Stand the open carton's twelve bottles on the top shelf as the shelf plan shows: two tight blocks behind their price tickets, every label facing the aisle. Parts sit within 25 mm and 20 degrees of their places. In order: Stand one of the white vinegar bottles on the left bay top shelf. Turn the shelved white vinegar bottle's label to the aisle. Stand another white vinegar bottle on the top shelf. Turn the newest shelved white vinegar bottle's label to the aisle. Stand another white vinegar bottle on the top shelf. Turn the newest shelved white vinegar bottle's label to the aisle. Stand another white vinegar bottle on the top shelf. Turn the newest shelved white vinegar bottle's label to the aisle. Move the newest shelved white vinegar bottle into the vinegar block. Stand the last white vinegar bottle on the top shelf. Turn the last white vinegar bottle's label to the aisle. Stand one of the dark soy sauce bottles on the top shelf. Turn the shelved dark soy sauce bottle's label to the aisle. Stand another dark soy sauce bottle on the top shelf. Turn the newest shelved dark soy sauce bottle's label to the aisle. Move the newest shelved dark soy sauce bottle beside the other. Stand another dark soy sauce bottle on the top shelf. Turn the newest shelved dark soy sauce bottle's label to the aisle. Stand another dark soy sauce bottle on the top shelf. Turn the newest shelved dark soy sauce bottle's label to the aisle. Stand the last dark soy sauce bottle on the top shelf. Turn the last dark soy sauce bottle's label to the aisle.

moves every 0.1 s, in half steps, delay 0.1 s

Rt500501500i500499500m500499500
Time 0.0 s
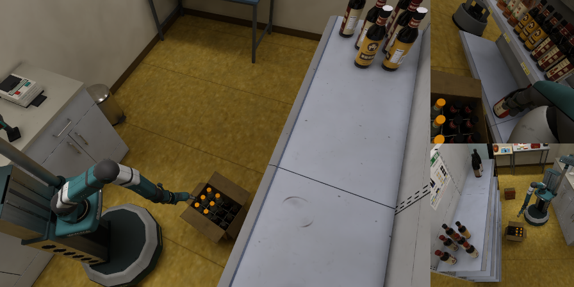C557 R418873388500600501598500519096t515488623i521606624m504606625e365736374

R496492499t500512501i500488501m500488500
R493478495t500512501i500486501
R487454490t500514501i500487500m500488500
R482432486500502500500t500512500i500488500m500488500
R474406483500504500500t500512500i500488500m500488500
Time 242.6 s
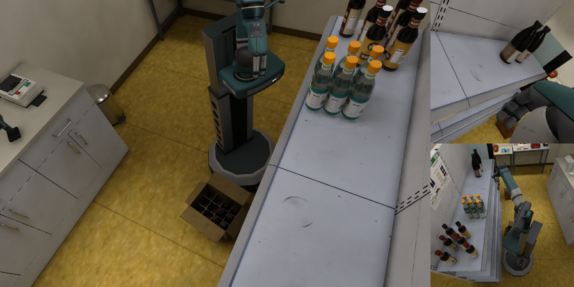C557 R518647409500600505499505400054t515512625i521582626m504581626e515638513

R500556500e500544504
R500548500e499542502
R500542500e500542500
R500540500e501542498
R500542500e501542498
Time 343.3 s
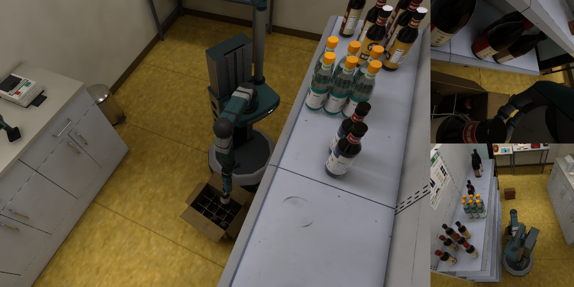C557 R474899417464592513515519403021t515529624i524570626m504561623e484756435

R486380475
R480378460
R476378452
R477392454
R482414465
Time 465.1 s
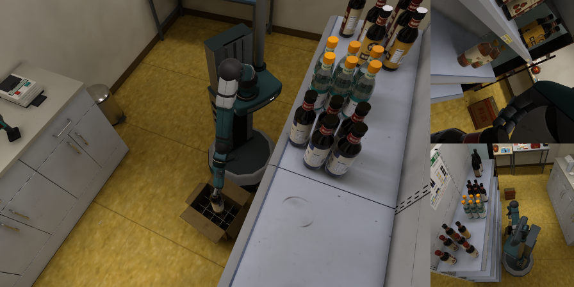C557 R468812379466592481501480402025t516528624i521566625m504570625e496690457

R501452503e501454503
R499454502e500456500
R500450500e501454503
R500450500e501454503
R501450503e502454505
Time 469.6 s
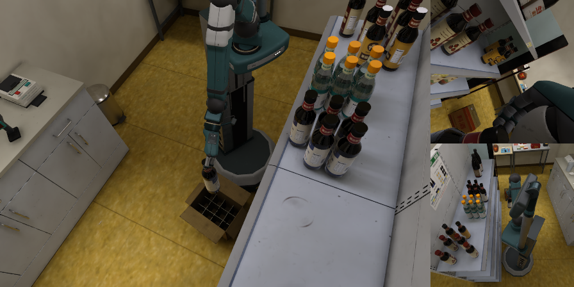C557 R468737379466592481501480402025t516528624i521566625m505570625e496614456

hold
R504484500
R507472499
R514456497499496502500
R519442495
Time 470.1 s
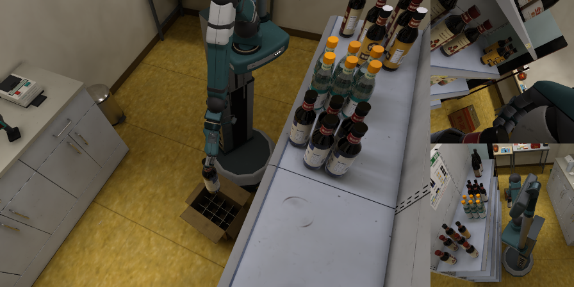C557 R469735379467592481501480402025t516528624i521566625m505570625e497613457

R526426493500494500500
R532412491500494500500
R537394487500492500500
R542382487502490501500
R548370487502490501500
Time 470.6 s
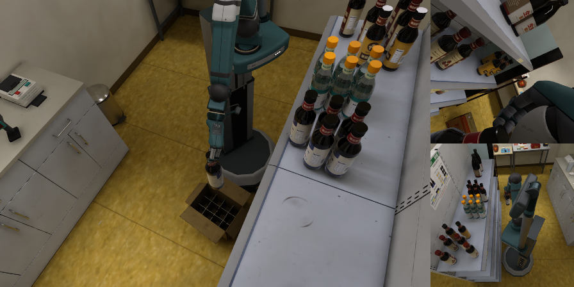C557 R476716376467592480507481402025t516528624i521566625m505570625e503603469

R550364488502490501500
R553360487500488500500
R553362487500488500500
R555364487502488501500
R558368489502488501500
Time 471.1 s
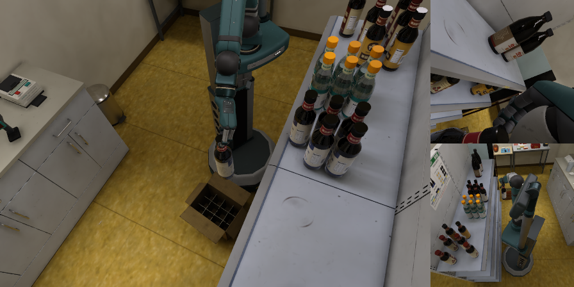C557 R490678372469592477518482403025t516528624i521566625m505570625e512594490

R565380489500486500500
R574394488500486500500t501529488i499481494
R584412490500484500500
R590428491500482500500
R595446495500480500500
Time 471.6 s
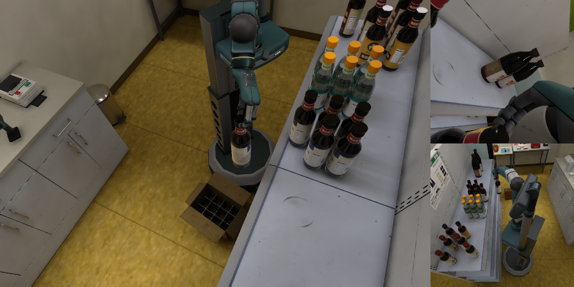C557 R506653369472593475529484406025t516528624i521566625m505570625e514593495

R598460496500480500500
R597476500500482500500
R592488502500482500500
R582496505500484500500
R569498504498488499500
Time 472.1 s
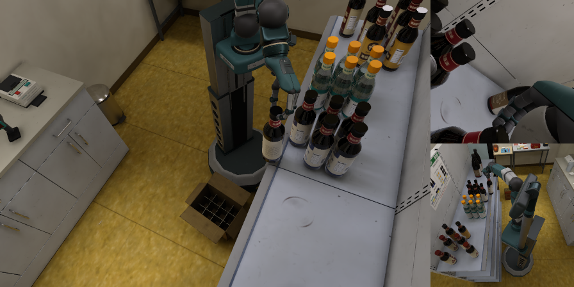C557 R532646367476593471547485413025t516528624i522566625m505570625e517593494

R552500504498490499500
R537500504500492500500
R526498504
R517496505
R509494504
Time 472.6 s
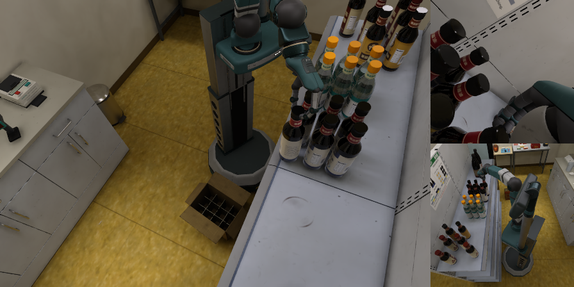C557 R543647367479593469553484417025t516528624i522566625m505570625e519594493

R503494503500500500500
hold
hold
hold
hold
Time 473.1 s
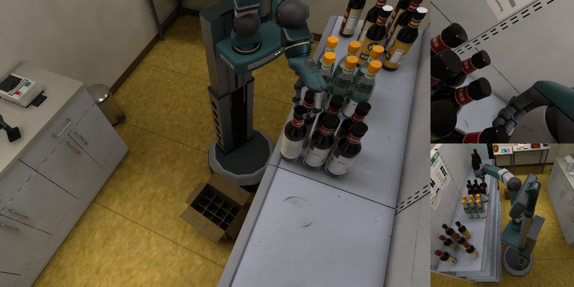C557 R544647368479593469553484417025t516528624i522566625m505570625e519594493

R499492504
hold
hold
hold
hold
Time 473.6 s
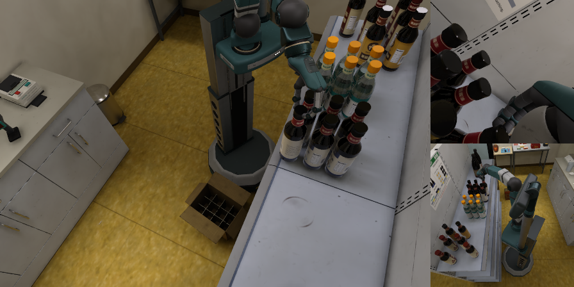C557 R544647368479593469553484417025t516528624i522566625m505570625e519594493

R503496503
R506498507
R510500508500498500500
R512500509
R514502508501498498500
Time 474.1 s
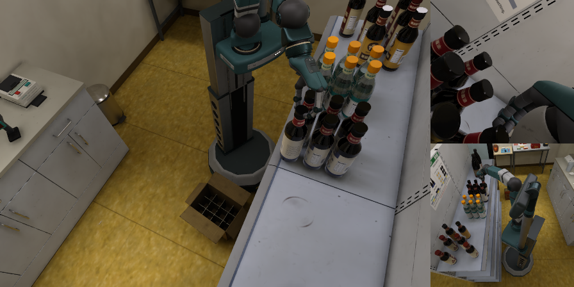C557 R545647368479593469553484417025t516528624i522566625m505570625e519594493

R512504507
R509506506
R504506506
R500506504
R499502502500500500500
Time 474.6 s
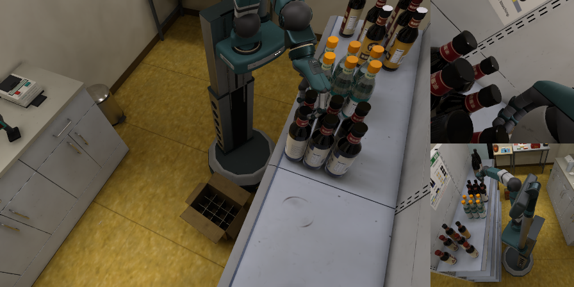C557 R548650370481593470554484417025t516528624i522566625m505570625e519594493

R499500502
hold
hold
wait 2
R499502502t501515495i499490497m500495498
Rt501500500i500499500m500499500
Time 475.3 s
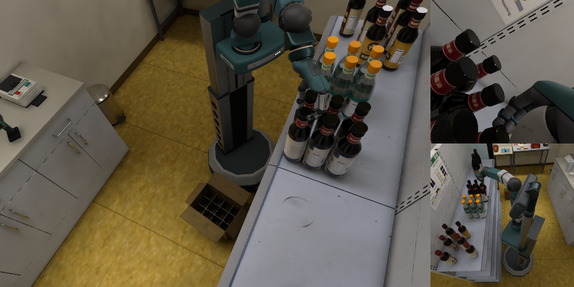C557 R548651370481593469554484417026t516528624i522566625m505570625e519594493

R499500502t500498500i500502500m500502500
Rt500497500i500504500m500505500
R499496497t500490500i500511500m500511500
R498488499t499484499i500516499m500512500
R498470499503502497500t499487500i500511500m499506501
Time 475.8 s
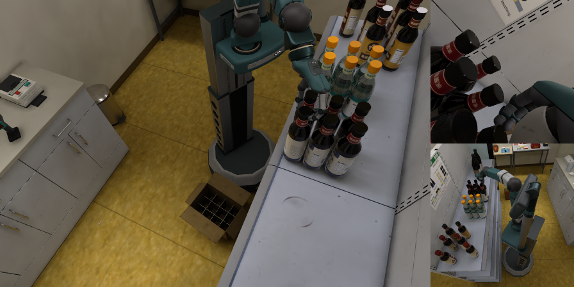C557 R548650370481593470554484417048t516516624i522578626m505581625e519594493

R498456499507508494500t500495500i499504500m499501500
R496462494516522483500
R493474491526536472500t500502500i500499500m500499500
R490484487534548464500
R490490487536556463500
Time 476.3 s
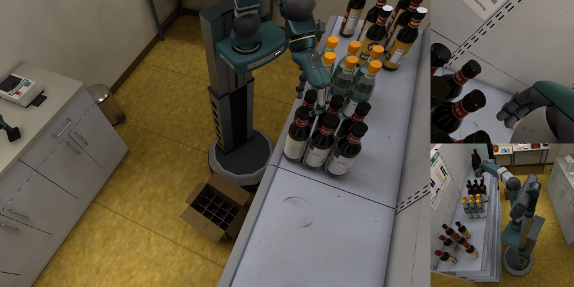C557 R547642369494599490530492405055t515512624i521582625m504582625e520595488

R489492489536560463500
R490494492536562465500
R491494494534564468500
R491494494535566471500
R493494497534566475500
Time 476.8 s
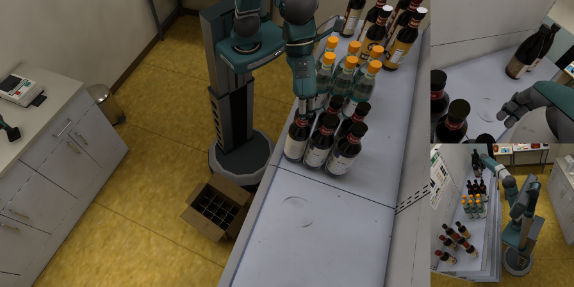C557 R546640368528595515475522406054t515512624i521582625m504582625e521599475

R493496497533568477500
R494498500533570481500
R496498500535570484500
R497498501533570487500
R497498501530572490500
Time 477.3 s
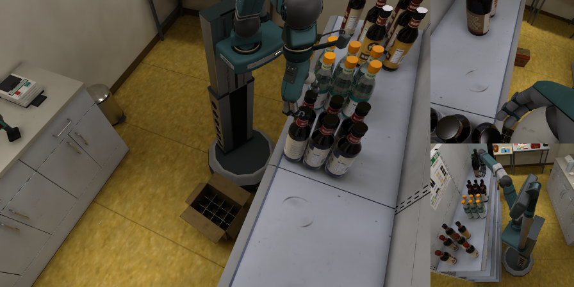C557 R546639368552584516436551443054t515512624i521582625m504582625e522604465

R499498504526574493500
R498500506521576496500
R500500506516576498500
R501500507512576498500
R501500507509578499500
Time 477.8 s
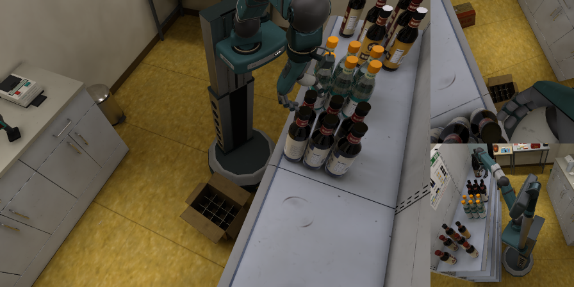C557 R546638368560579488421561511054t515512624i521582625m504582625e524610458

R502500505506578500500
R504500506504576500500
R504500506502572501500
R502500505500560500500
R503500503500544500500
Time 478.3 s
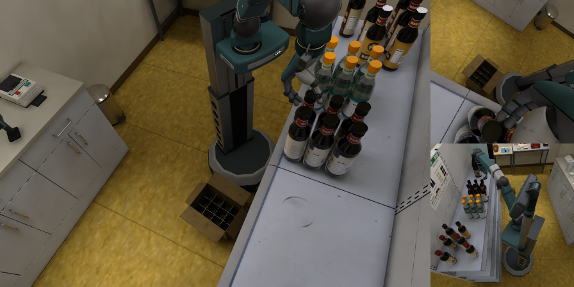C557 R546639368541580456446560558054t515512624i521582625m504582625e526609460

R502500501500522500500
hold
R500500500500500500500
hold
R499502502
R499518502
